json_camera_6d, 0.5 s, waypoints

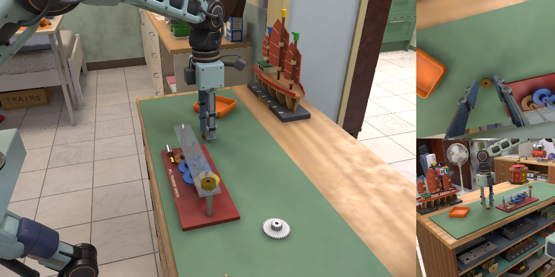R -2 -29 879, 2 86 51, 29 48 -83, 42. Base. Camera 465, -2 -86 -51
{"arm": {"position": [-0.002, -0.029, 0.879], "rotation": [0.956, -0.165, 0.242, 0.292, 0.479, -0.828], "gripper": 0.042}, "base": [0.000, 0.000, 0.000]}

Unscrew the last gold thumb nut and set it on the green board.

{"arm": {"position": [-0.003, -0.088, 0.816], "rotation": [0.971, 0.102, -0.217, -0.238, 0.499, -0.833], "gripper": 0.042}, "base": [0.000, 0.000, 0.000]}
